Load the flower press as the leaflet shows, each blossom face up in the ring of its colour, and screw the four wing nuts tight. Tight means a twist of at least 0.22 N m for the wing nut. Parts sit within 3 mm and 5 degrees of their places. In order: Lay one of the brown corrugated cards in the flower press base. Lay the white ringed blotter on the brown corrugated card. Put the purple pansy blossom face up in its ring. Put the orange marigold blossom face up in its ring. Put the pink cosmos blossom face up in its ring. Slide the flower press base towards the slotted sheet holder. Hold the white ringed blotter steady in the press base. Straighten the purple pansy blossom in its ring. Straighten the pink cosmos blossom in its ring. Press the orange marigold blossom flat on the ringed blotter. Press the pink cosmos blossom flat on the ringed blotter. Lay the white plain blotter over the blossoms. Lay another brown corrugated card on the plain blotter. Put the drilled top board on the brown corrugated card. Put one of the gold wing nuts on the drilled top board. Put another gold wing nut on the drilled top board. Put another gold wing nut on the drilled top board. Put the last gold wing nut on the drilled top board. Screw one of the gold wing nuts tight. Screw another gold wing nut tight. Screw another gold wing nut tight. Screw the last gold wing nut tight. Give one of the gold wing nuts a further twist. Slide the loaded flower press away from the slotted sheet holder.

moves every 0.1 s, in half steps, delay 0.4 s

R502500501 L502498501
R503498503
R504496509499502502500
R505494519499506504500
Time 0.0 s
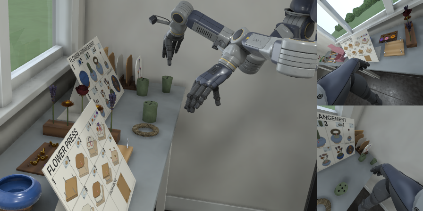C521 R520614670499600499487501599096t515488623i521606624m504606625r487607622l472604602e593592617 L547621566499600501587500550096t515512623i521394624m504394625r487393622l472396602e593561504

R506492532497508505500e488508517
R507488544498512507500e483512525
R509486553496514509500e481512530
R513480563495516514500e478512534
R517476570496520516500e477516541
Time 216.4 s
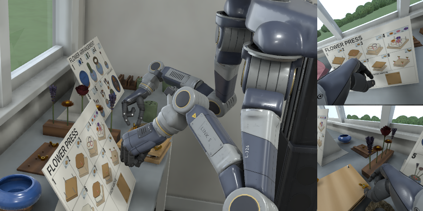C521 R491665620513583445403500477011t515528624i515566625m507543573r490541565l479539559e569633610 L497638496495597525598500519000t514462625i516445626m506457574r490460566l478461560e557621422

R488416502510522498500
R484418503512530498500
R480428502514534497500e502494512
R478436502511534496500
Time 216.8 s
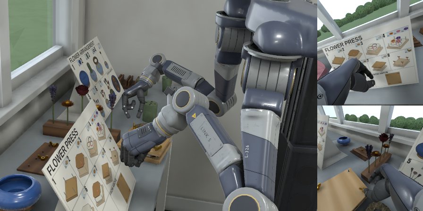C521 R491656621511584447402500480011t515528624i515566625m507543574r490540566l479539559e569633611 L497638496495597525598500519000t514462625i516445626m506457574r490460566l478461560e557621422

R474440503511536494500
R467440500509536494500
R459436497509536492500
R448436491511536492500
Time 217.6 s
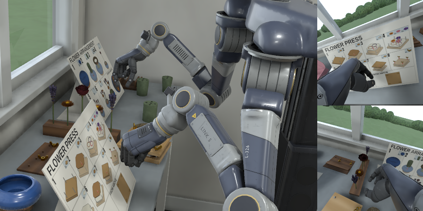C521 R478626622495592461405507530011t515528624i515566625m507543574r490540566l479539559e565628619 L497638496495597525598500519000t514462625i516445626m506457574r490460566l478461560e557621423

R420482450511536496500
R421496447509536494500
R422506449509536492500
R424518451509536492500
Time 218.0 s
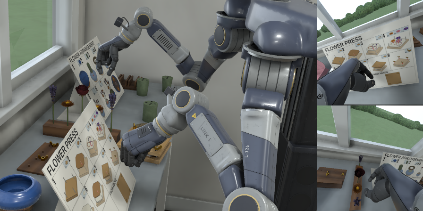C521 R461615616490595471417508555011t515528624i515566625m507543574r490540566l479539559e548618629 L497638496495597525598500519000t514462625i516445626m506457574r490460566l478461560e557621423

R426528453508536490500e414460453
R429538454508536488500
R433548455508536488500
R441562458506534491500
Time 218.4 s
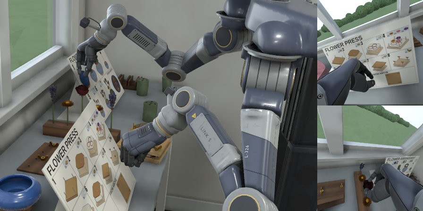C521 R443615605489597481435508576011t515528624i515566625m507543574r490540566l479539559e527608625 L497638496495597525598500519000t514462625i516445626m506457574r490460566l478461560e557621422

R448574463507534493500
R464586468507536495500
R483594473506536499500
R504600479505536505500
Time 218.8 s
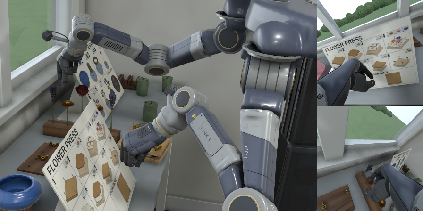C521 R427625595494599489458508591011t515528624i515566625m507543574r490540566l479539559e509600612 L497638496495597525598500519000t514462625i516445626m506457574r490460566l478461560e557621422

R524600485504536509500e508528464
R537590489504534511500e514534479
R542576494504530513500
R536558497504522509500
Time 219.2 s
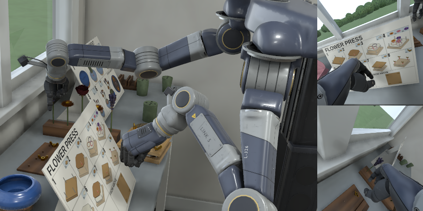C521 R420644588495600495484504599011t515528624i515566625m507543574r490540566l479539559e501599595 L497638495495597525598500519000t514462625i516445626m506457574r490460566l478461560e557621422

R524534500501514506500
R512516500
R506506501500502500500
hold
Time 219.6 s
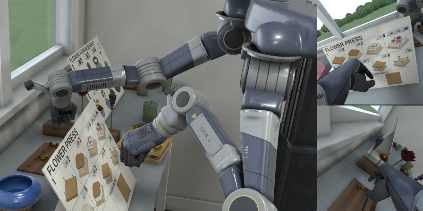C521 R427663587486599501508500600011t515528624i515566625m507543574r490540566l479539559e504606590 L497638495495597525598500519000t514462625i516445626m506457574r490460566l478461560e557621422

hold
hold
hold
R498508498500502500500
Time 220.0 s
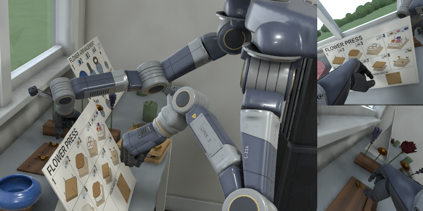C521 R429667586484599502512500599011t515528624i515566625m507543574r490540566l479539559e506609589 L497638495495597525598500519000t514462625i516445626m506457574r490460566l478461560e557621422

R496518499500504500500
R495528497500504500500
R496534499500504500500
R498528500
R500518502
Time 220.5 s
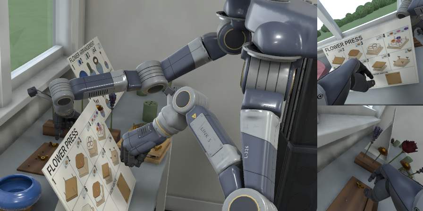C521 R428668586485599502513500599011t515528624i515566625m507543574r490540566l479539559e505609588 L497638495495597525598500519000t514462625i516445626m506457574r490460566l478461560e557621422

R502508502
hold
hold
Rt500503500i500497500
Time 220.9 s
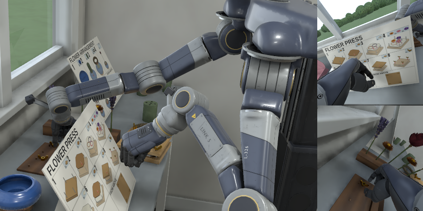C521 R427674586485599502516500599011t515528624i515566625m507543574r490540566l479539559e504608583 L497638495495597525598500519000t514462625i516445626m506457574r490460566l478461560e557621423

Ri500496500
Rt499503500i500496500
Rt499503500i500495500
Rt500503500i501495500
Rt500503500i500495500
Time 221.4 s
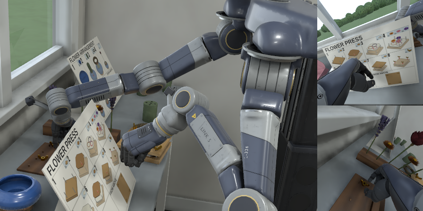C521 R427675586485599502516500599009t515530624i515564625m507543574r490540566l479539559e504608582 L497638495495597525598500519000t514462625i516445626m506457574r490460566l478461560e557621422

Rt500503500i500495500
Rt500503500i500495500
Rt500503501i501495500
Rt500503501i501496500
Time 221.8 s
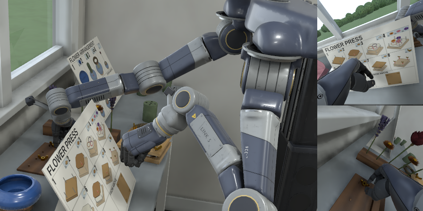C521 R427675586485599502516500599002t515533624i516558625m507543574r490540566l479539559e504608582 L497638495495597525598500519000t514462625i516445626m506457574r490460566l478461560e557621422

Rt500504500
Rt500503499i500496499
R502496500t501507497i501492497m500500499r500500498l500501499
R502486500t501510496i502488496m500500497r500500497l501500497
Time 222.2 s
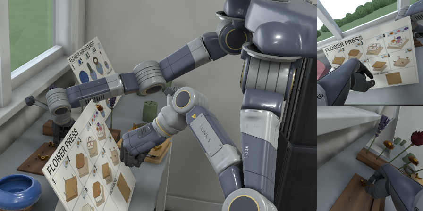C521 R427675586485599502516500599000t515536625i516553626m507543574r490540566l479539559e504608582 L497638495495597525598500519000t514462625i516445626m506457574r490460566l478461560e557621422

R502474502l501501497
R505460503496500501500t501511497m500500497r500500497
R511448504490500500500m500500497r500500497l501500498
R525442504484496501500t502511497m500500497l500500498
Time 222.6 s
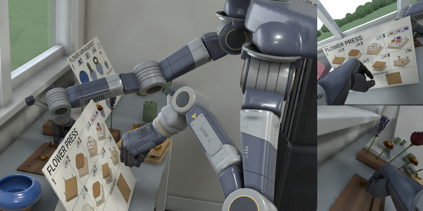C521 R427675586485599502516500599000t515538624i517552626m507543573r490540565l478539559e504608582 L497638495495597525598500519000t514462625i516445626m506457574r490460566l478461560e557621422

R539440503478492504500m500500497r500500497l500500498e537524567
R533456502482492503500
R516480501m500500497r500501497l500501498
hold
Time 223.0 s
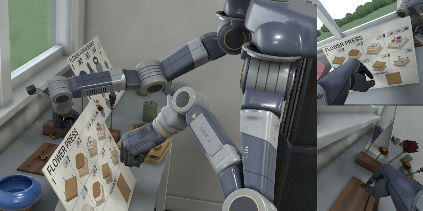C521 R428665586485599497515505599000t514538625i517551625m507544569r490540562l479539555e505608588 L497638495495597525598500519000t514462625i516445626m506457574r490460566l478461560e557621422

Rt503511496m500500497r500501498l500501498
hold
Rm500501498r499501498l500501499
R512492500496498503500
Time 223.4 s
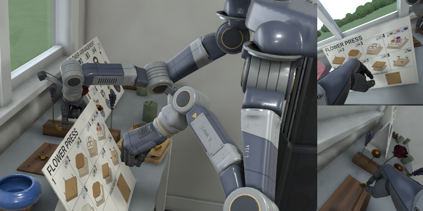C521 R434658586483598487511515598000t514538625i517551625m507544566r490541559l479540553e510612597 L497638496495597525598500519000t514462625i516445626m506457574r490460566l478461560e558621422

R538474495492490510500
R564456492489482516500
R582452491492476522500
R592458491496474525500e596556533
